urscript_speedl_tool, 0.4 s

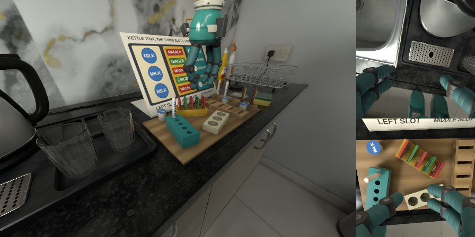R 64 75 338, 2 99 10, 76 -8 65, 34, tips 0 -27 146, 12 25 147, -12 25 147. L -350 -6 20, 0 100 1, 66 -1 75, 70, tips 0 44 146, 12 -42 147, -12 -42 147. Base. Head -38 30. Camera 213, 0 50 87, 100 0 0

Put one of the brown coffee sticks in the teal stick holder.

speedl(in_tool([-0.047, 0.230, 0.007, -0.03, 0.00, 0.05]), a=5) # right
rq_move(185) # right
set_thumb([0.000, 0.000, 0.000]) # right
set_index([0.000, 0.000, 0.000]) # right
set_middle([0.000, 0.000, 0.000]) # right
speedl(in_tool([0.000, 0.000, 0.000, 0.00, 0.00, 0.00]), a=5) # left
rq_move(113) # left
set_thumb([0.000, 0.000, 0.000]) # left
set_index([0.000, 0.000, 0.000]) # left
set_middle([0.000, 0.000, 0.000]) # left
set_base([0.000, 0.000, 0.000])
set_head([0.00, 0.00])
